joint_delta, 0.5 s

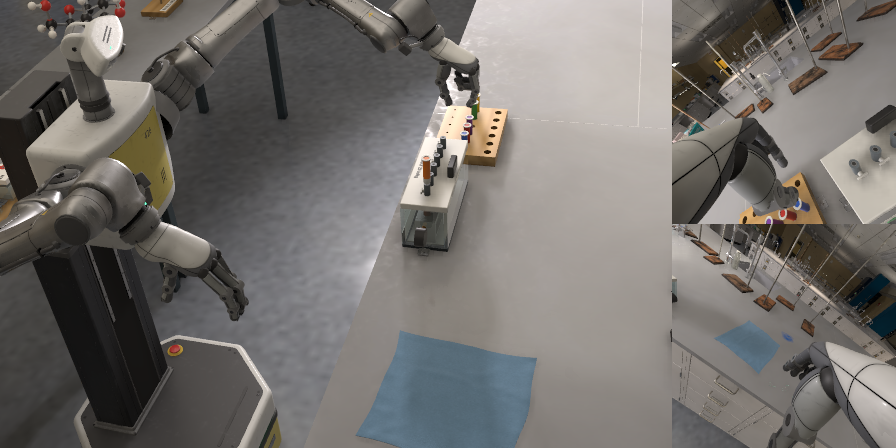R joints 99 107 -72 90 -76 79 -172, 520 -498 303, 0 0 -100, 100 0 0, 104, tips 9 -10 133, 25 112 135, 7 113 135, -11 113 131. L joints 115 69 -111 90 93 -49 46, 770 337 189, 0 0 -100, -100 0 0, 17, tips 15 -27 134, 16 -74 135, 7 -47 80, -11 -44 71. Torso joints 642. Base. Camera 1076 -1347 1184, -28 74 -61, 95 28 -9

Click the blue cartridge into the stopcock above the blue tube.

L410514453516409616545499t500500500i500501500m500500500r500500500 B500500500
